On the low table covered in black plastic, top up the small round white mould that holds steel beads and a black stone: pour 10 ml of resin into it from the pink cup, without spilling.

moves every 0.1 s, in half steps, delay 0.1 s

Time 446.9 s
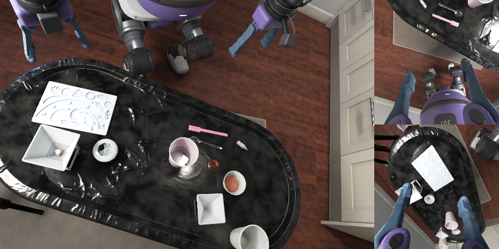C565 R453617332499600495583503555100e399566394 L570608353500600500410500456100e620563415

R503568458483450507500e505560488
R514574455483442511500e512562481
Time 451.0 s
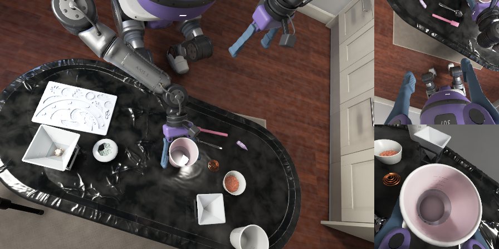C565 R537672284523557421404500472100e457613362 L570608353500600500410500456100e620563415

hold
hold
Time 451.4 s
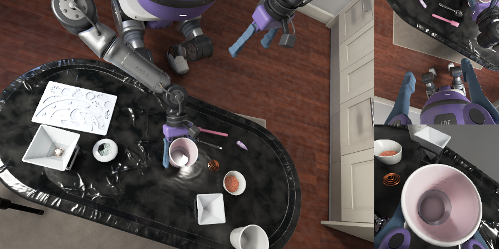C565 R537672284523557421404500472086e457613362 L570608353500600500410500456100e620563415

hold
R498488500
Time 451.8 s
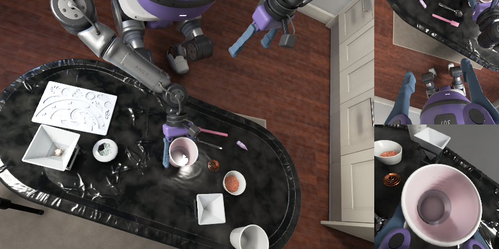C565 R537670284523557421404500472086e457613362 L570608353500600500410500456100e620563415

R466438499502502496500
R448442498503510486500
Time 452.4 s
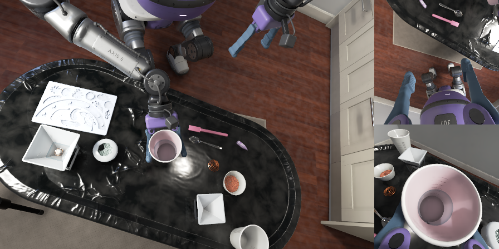C565 R521656284524556421403519484086e440606364 L570608353500600500410500456100e620563415

R444488498503520468500
R444490498501520468500
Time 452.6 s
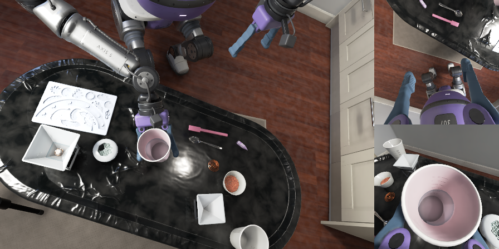C565 R513654284525554419406534494086e432606368 L570608353500600500410500456100e620563415

R446492498501518468500
R446494498501518468500
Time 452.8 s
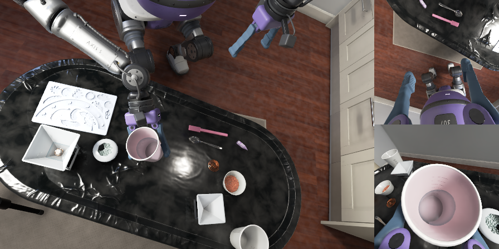C565 R507653284526551418411546500086e427606371 L570608353500600500410500456100e620563415

R448496498499516468500
R454500498496514470500e468496524
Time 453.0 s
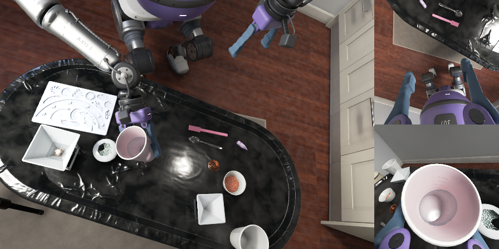C565 R501653283527547416418557506086e423606374 L570608353500600500410500456100e620563415

R460500499496514472500e474500522
R470502500498512478500
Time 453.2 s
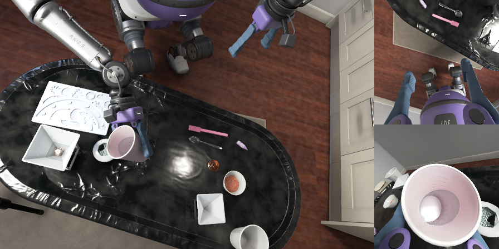C565 R498653283527544414423563508086e421606375 L570608353500600500410500456100e620563415

R478502498497508482500
R486502499497504488500
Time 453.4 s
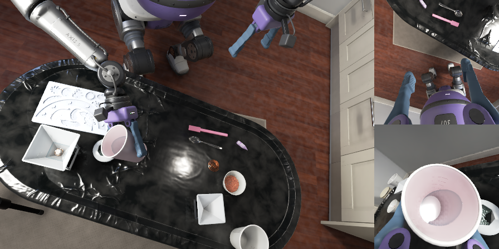C565 R494653283527540413430571511086e419607378 L570608353500600500410500456100e620563415

R492502499498504494500
R498498500500502496500
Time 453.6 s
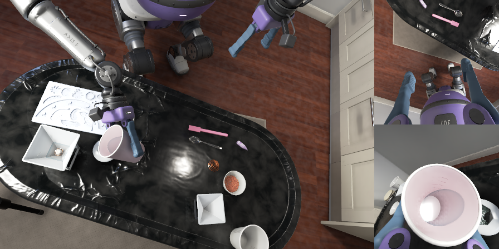C565 R493654283528539412432572511086e418607379 L570608353500600500410500456100e620563415

R500500500
hold
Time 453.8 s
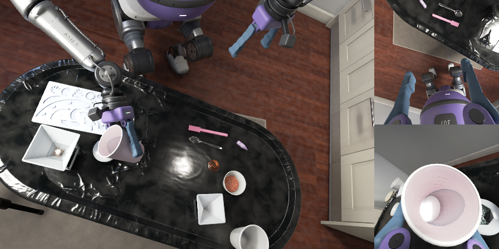C565 R493653283528539412433573511086e418607379 L570608353500600500410500456100e620563415

hold
R500504500498502496500
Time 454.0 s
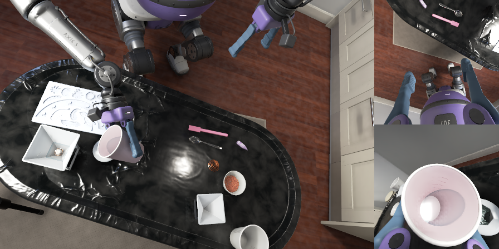C565 R493654283528539412433573511086e418607379 L570608353500600500410500456100e620563415

R500508498497504490500
R500512496497506484500
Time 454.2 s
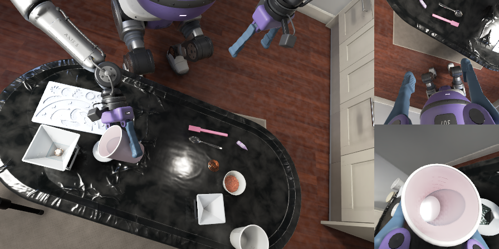C565 R493655283528537411436576512086e419609380 L570608353500600500410500456100e620563415

R498510496497506482500
R498508496495506482500
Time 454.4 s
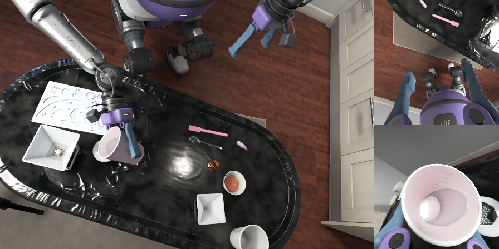C565 R493656282528534410442580512086e419612381 L570608353500600500410500456100e620563415

R498508496495506482500
R500506498495504484500
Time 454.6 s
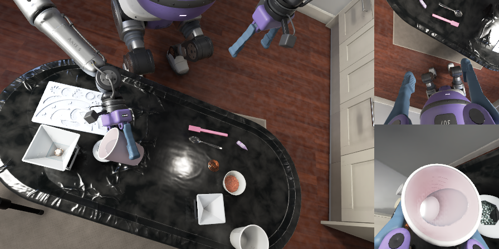C565 R493657282528531409448584512086e420615382 L570608353500600500410500456100e620563415

R498500498497504488500
R498500498497504490500
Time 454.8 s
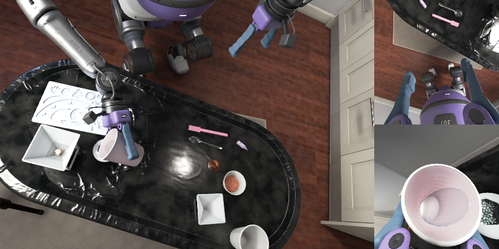C565 R493657282529528408452587512086e421617383 L570608353500600500410500456100e620563415

R498498498497502492500
hold
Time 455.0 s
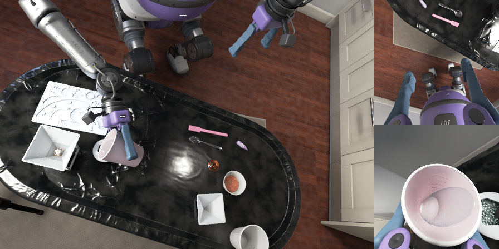C565 R493657281529526408455589511086e421618384 L570608353500600500410500456100e620563415

hold
hold
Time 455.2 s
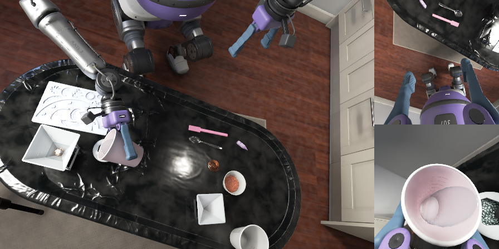C565 R493657281529526408456589511086e421618384 L570608353500600500410500456100e620563415

hold
hold
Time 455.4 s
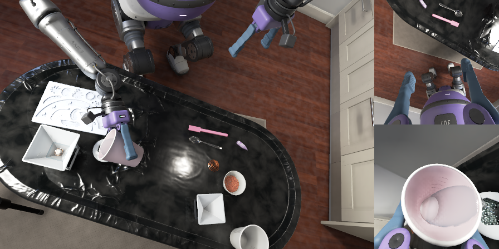C565 R493657281529526408456589511086e421618384 L570608353500600500410500456100e620563415

hold
hold
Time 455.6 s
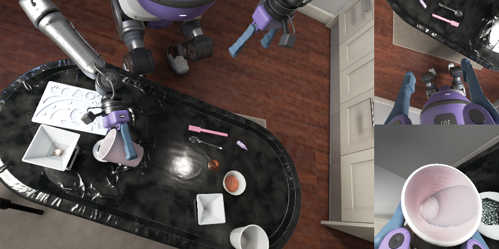C565 R493657281529526408456589511086e421618384 L570608353500600500410500456100e620563415

hold
hold
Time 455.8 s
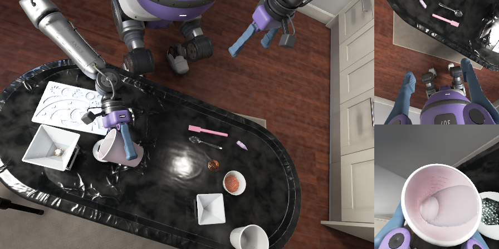C565 R493657281529526408456589511086e421618384 L570608353500600500410500456100e620563415

hold
hold
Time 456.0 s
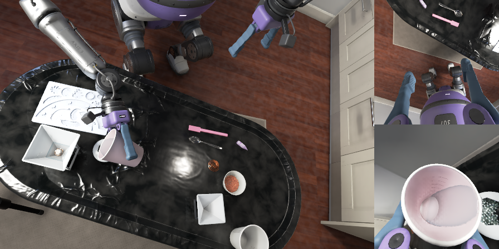C565 R493657281529526408456589511086e421618384 L570608353500600500410500456100e620563415

hold
hold
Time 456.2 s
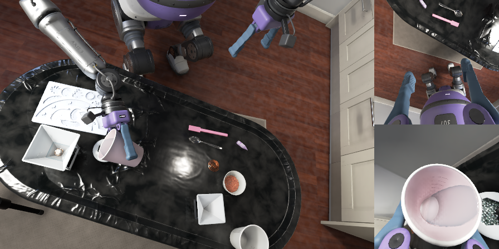C565 R493657281529526408456589511086e421618384 L570608353500600500410500456100e620563415

hold
hold
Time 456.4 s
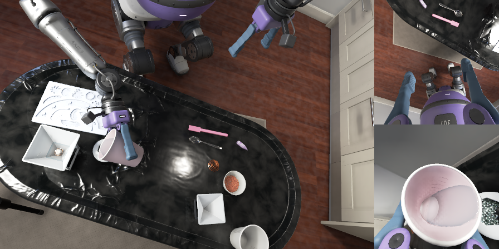C565 R493657281529526408456589511086e421618384 L570608353500600500410500456100e620563415

hold
R502500502502500502500
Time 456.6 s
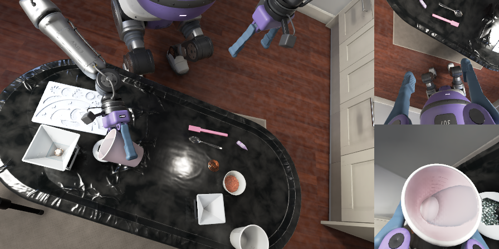C565 R493657281529526408456589511086e421618384 L570608353500600500410500456100e620563415

R502498502503498510500
R502496502505494518500
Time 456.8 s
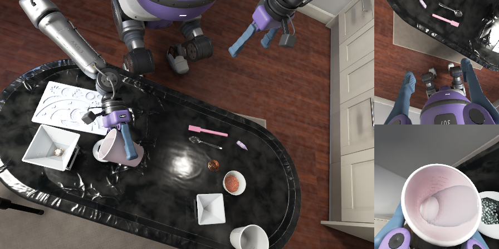C565 R493657281528528408453587512086e421617383 L570608353500600500410500456100e620563415

R504494504506492527500
R504492506508490531500
